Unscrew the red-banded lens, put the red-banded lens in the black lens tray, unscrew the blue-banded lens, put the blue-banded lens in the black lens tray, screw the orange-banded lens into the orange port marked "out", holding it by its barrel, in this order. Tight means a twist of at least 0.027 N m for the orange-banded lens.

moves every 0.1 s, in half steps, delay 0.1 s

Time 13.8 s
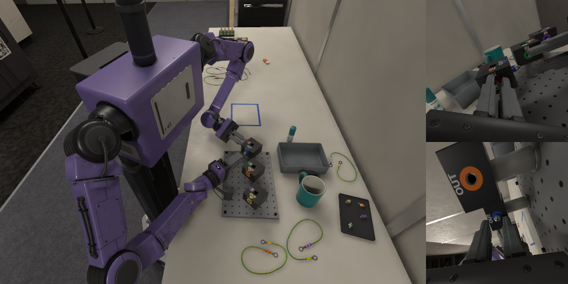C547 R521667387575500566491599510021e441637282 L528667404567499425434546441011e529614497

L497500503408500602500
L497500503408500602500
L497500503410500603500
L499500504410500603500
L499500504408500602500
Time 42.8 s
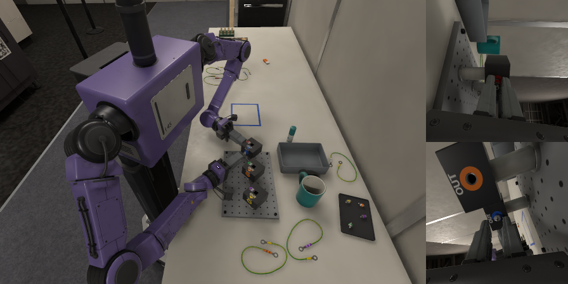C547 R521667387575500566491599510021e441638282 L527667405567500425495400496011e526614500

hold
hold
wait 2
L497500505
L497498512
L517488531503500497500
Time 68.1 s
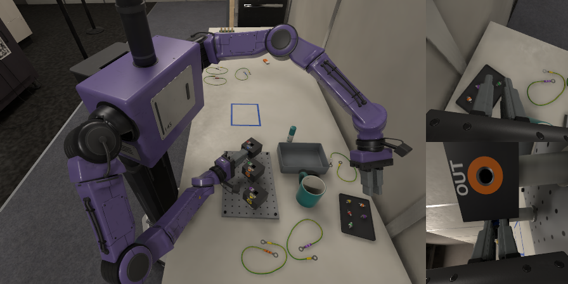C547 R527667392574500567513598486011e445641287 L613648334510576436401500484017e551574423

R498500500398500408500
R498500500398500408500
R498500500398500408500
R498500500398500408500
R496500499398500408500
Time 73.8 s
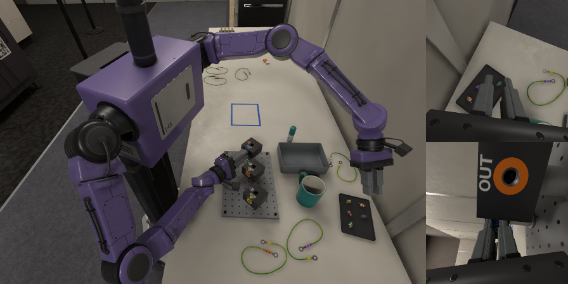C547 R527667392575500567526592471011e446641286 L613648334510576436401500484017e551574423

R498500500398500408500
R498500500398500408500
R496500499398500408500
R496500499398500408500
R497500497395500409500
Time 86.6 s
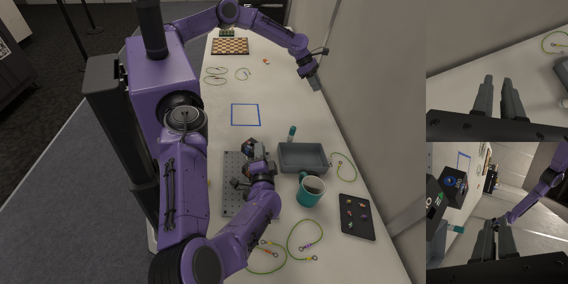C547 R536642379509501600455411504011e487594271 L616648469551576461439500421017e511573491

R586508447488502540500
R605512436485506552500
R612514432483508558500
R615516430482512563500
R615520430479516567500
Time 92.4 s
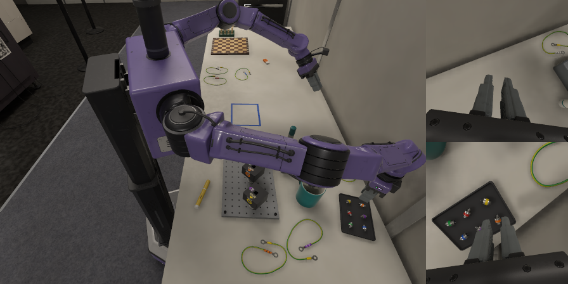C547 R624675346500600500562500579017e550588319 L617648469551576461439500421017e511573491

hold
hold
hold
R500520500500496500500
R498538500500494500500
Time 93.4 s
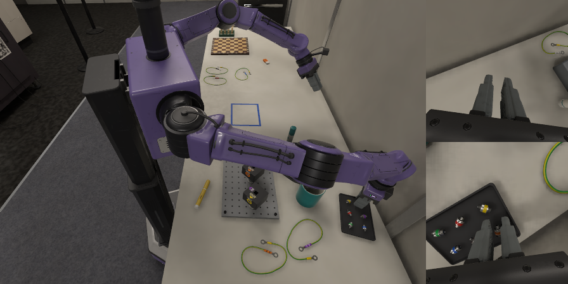C547 R624685345500600500558500581017e551595323 L617648469551576461439500421017e511574491

R500512500
hold
hold
hold
R500502500500500500491
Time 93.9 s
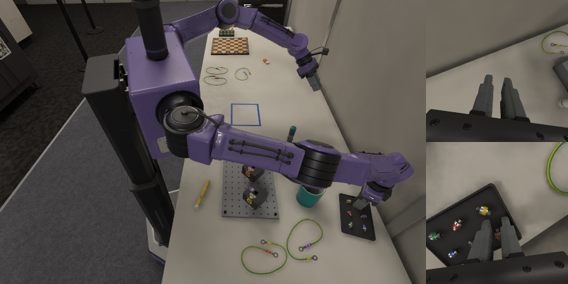C547 R624687345500600500558500581017e551596324 L616648469552576461439500421017e511574491

hold
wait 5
R500498500
R500492500
R498476500
R494454499
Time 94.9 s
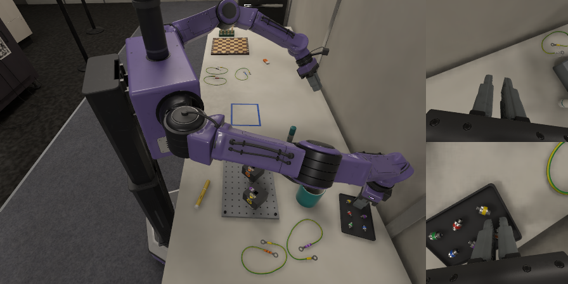C547 R624686345500600500558500581011e551596323 L617648469551576461439500421017e511574491

R478426497498498500500e485452453
R463402493
R447388489498498501500
R438386484
R433392481
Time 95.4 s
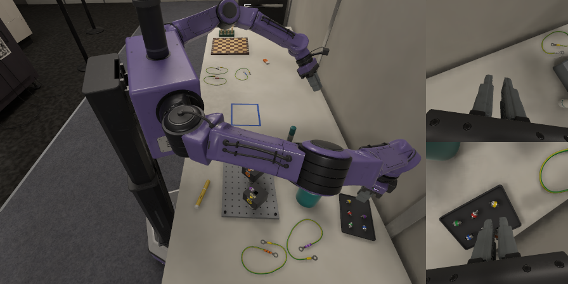C547 R619670344501600499558500582011e547585313 L617648469551576461439500421017e511574491

R431402478501502502500e445464424
R443426479e450478438
R459450483503502503500
R478474488
R491490496
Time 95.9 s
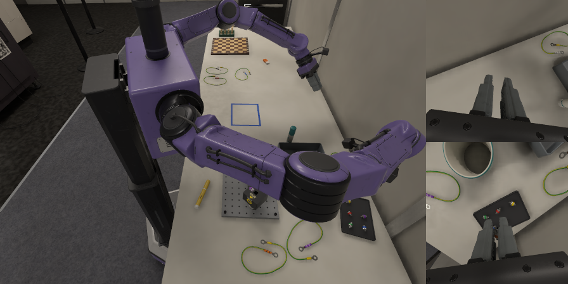C547 R606651340501600500558500581011e536576298 L616648469551576461439500421017e511574491

hold
hold
hold
B499500500
B492500497
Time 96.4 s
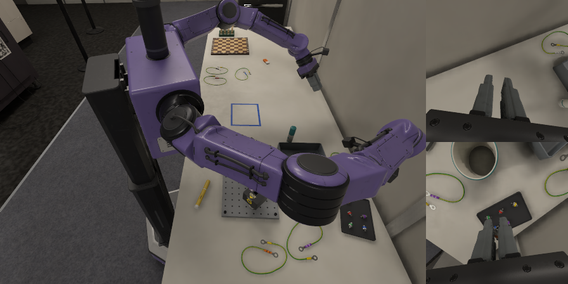C547 R605650340500600500558500581011e536576297 L617648469551576461439500421017e511573491

B480500490
B466501483
B454501477
R489494493 L489490493 B445501474
B439502471
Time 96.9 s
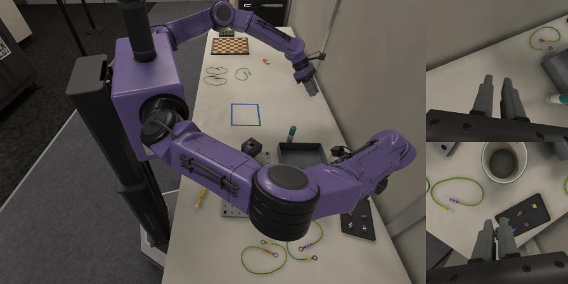C547 R591651329499600500562500579011e518576289 L608649458549576458435500424017e502574485

B438502469
R500500500 B441502472
B448501477
B458501481
R505500505 B471500487
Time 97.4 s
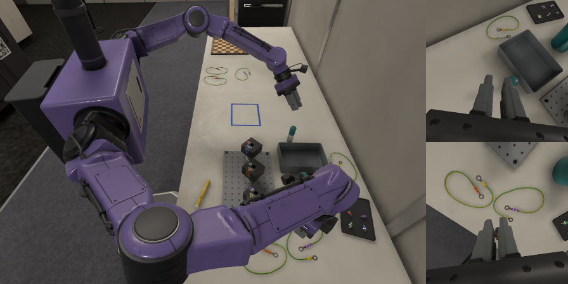C547 R551650306500600501570499572011e476576275 L582647433545576454428501431017e481573471

L507506504 B486500493
hold
hold
L504504501
hold
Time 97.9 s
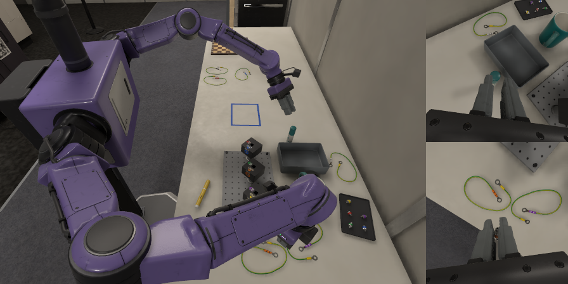C547 R542650303500600500571500570011e466576272 L576648428544576453426500433017e475574468

hold
hold
hold
R502502500
hold
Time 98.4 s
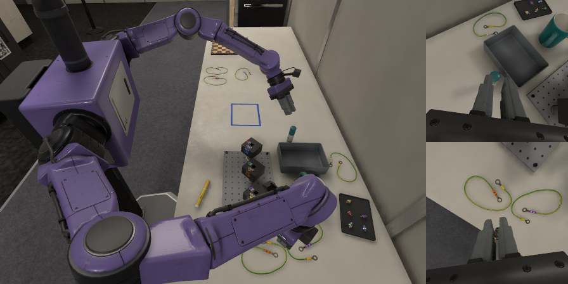C547 R542650302500600501571500570011e466576272 L576648428544576452426501433017e475574468

hold
R487498511500496500500
R475498527500488500500
R452500552500472500500
R429500575500456500500
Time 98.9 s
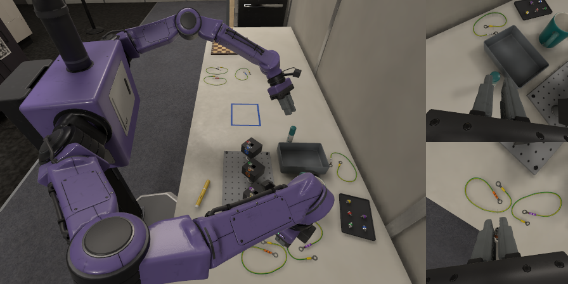C547 R540650304500600500570500572011e465576272 L576648428544576452426500433017e475574468

R414502594500442500500
R410504603500430500500e488502491
R415510606500420502500e504506501
R420516610498412501500
R431522610494406500500
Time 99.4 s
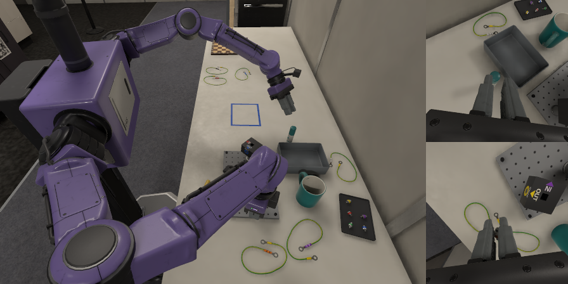C547 R524651323501600500532500595011e462576269 L576648428544576452426500433017e475574468

R443530611492402500500
R460540608490398499500e569502563
R478552604490400499500e574510575
R507566593492414498500e571528576
R531574580497432497500
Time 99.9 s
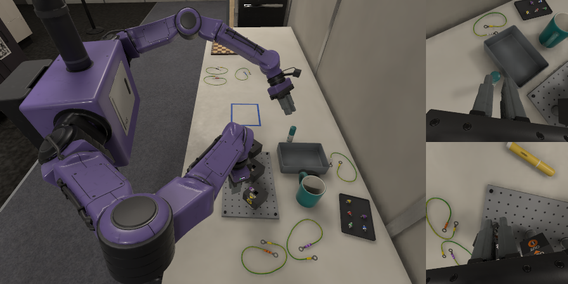C547 R512658347503600493460507591011e474575280 L576648428544576452426501433017e475573468

R537558559500460498500
R531532539502480499500
R518510517
R509502506
hold
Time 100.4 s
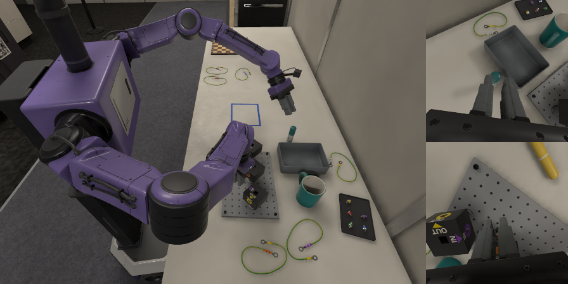C547 R518668359505600493433509574011e484580292 L576648428544576452426500433017e475574468

R502500500
hold
hold
hold
R509500504
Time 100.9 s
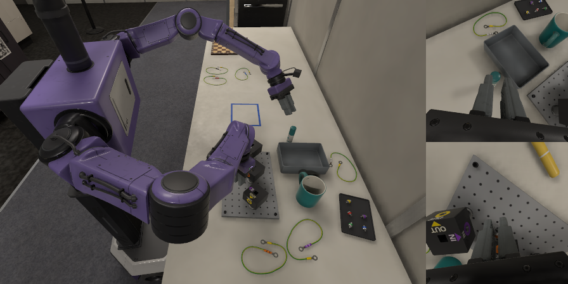C547 R518669360506600493434509574011e484580293 L576648428544576452426500433017e475574468

R518500511
R521500516
R519500515
R514498512
R510498509500500498500
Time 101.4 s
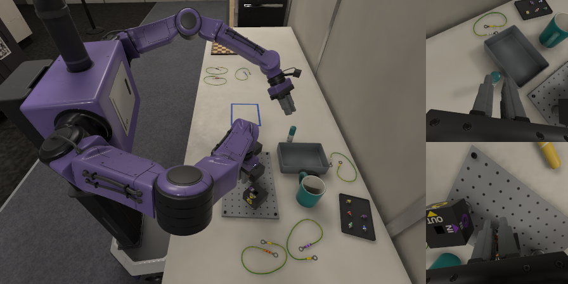C547 R522669362505600493434509574011e486581295 L576648428544576452426500433017e475574468

R507498506
R505500503502500500500
R504500501512500511500
R501500502524500520500
R502500500532500527500e483532463
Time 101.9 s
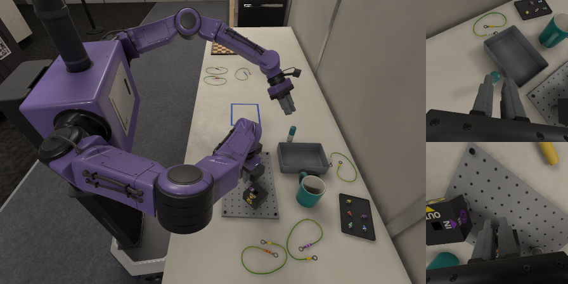C547 R523668363502600497433504574011e486581296 L575648428544576452426501433017e475574468

R500500500536502530500
R498500500536502530500
R497500497534502529500
R497500497524500520500
hold
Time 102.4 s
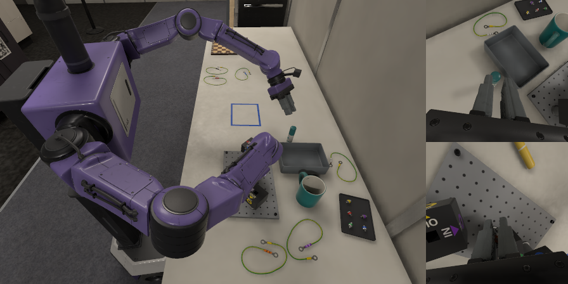C547 R522668363480595523437469571011e483588290 L576648428544576452426500433017e475574468

hold
hold
hold
R497500495500500500510
hold
hold
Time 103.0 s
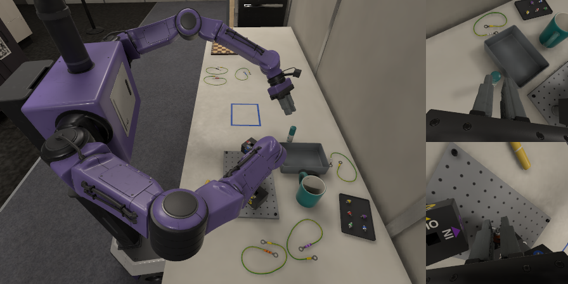C547 R522668363478594526437466570021e483589289 L576648428544576452426500433017e475574468

hold
R498498500
R495498497
R481492485500502500500
R460486469500504500500
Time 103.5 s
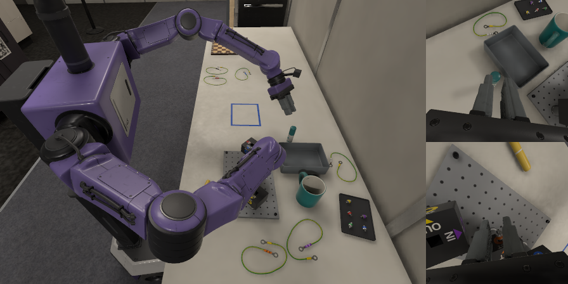C547 R521668362478594526437466570021e482589288 L576648428544576452426500433017e475574468

R451484467512512495500
R452488477531520485500
R465496493547528477500
R477498502558532476500
R488498507564534477500
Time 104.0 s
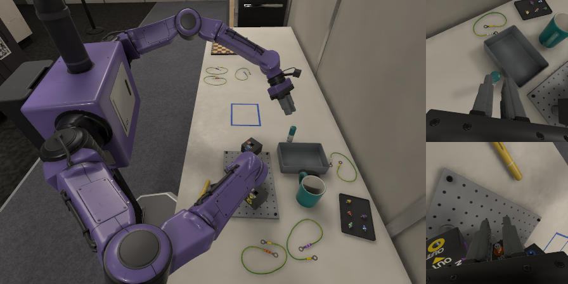C547 R513666358491589545443458571021e469590273 L576648428544576452426500433017e475574468

R496496509565536481500
R500496508564538485500
R503496505561538489500
R508496502552538491500
R508498500543534492500
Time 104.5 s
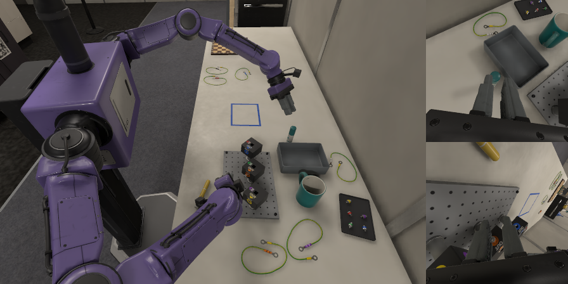C547 R511665360517558579454433559021e451596262 L576648428544576452426500433017e475574468

R508498500534530494500
R508500500528526495500
R508500500524524496500
R506500500521522497500
R506500500519520497500
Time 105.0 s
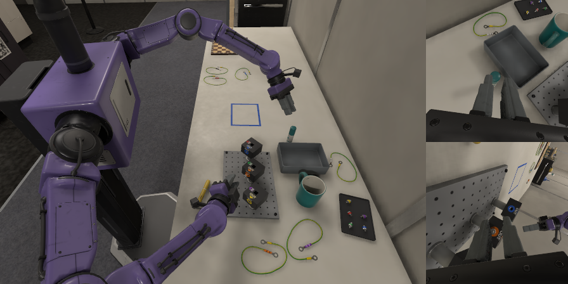C547 R513665360537537585463422550021e444601260 L576648428544576452426500433017e475574468

R508500500519522497500
R510500502520522495500
R510500501522526493500
R513502499525530490500e473554508
R517506498528536488500e474566514
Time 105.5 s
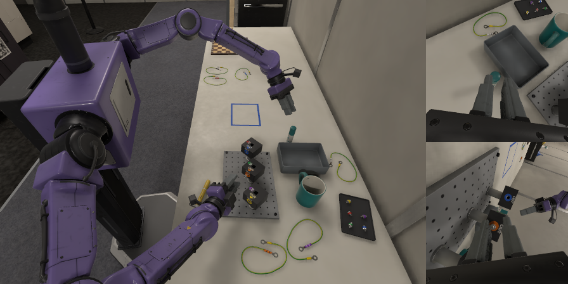C547 R515665360552523583469415543021e441607260 L576648428544576452426500433017e475574468

R528510503529540485500e480580524
R542512513525542482500e488594538
R546512520519534482500
R539508524
R526502521
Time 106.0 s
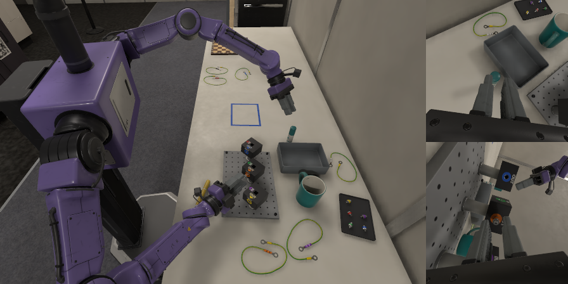C547 R522667362573501568469412535021e437624266 L576648428544576452426500433017e475574468

R516500517
R508500508
hold
hold
hold
R500500502500500500487
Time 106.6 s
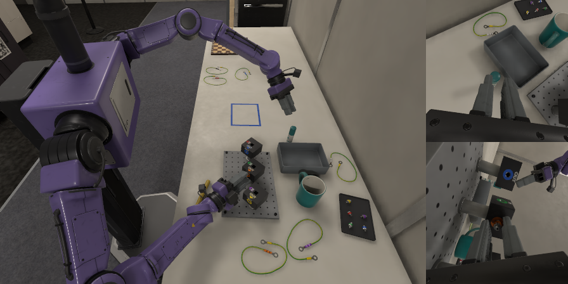C547 R525667365575500567469412535021e438629269 L576648428544576452426500433017e475574468

hold
hold
hold
R500500502518500517500
R499500504552500546500
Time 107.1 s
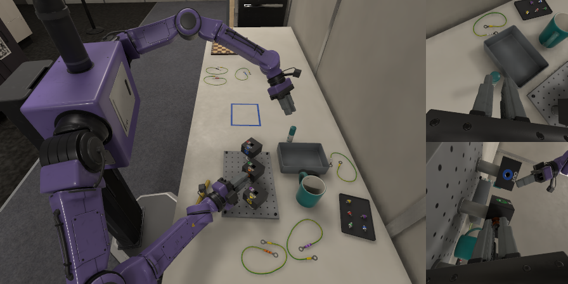C547 R525667365575500567469412535011e438629269 L576648428544576452426500433017e475574468

R499500504583500573500
R499500504598500587500
R499500504602500592500
R499498504602500592500
R499498504604500593500e502502500
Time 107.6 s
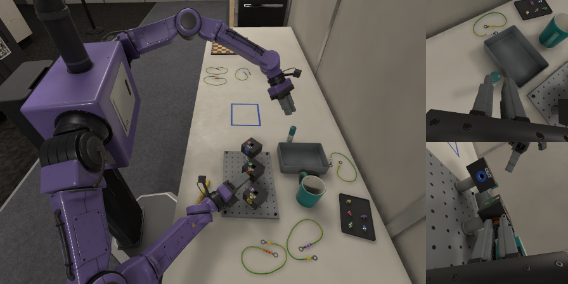C547 R525667365575500566523406474011e439628269 L576648427544576452426500433017e475574468

R499498504605500591500
R501498504605500591500
R501496504605500591500
R501496504604500593500
R501496502604500593500
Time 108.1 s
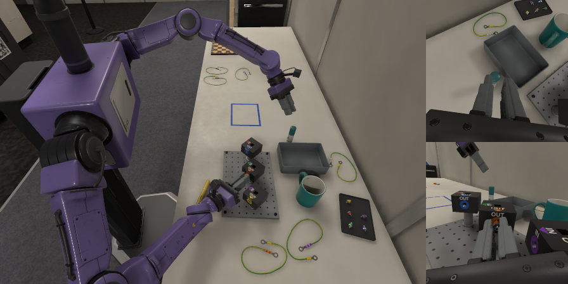C547 R525667365575500566565483426011e440628269 L576648427544576453426501433017e475574468

R501496502605500591500
R501496502605500591500e500502502
R501496502605500591500
R502496500604500593500
R504496501602500592500
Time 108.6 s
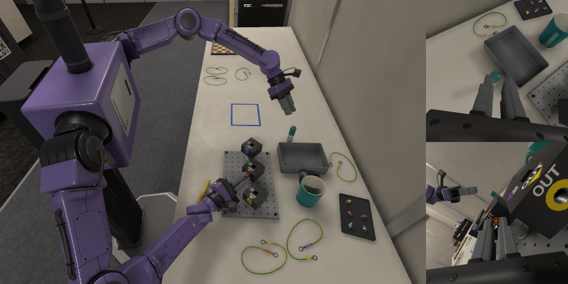C547 R525667365575500567542577453011e440628269 L576648428544576452426500433017e475574468

R504498501602502592500
R504498501584502575500
R504498501553502544500
R504498501522500518500
hold
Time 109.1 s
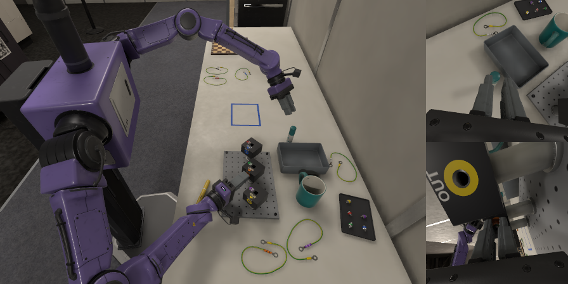C547 R525667366575500566492599509011e441627269 L576648428544576452426500433017e475574468

hold
hold
R504500501498500500510
R504500501498500500506
hold
R500500500
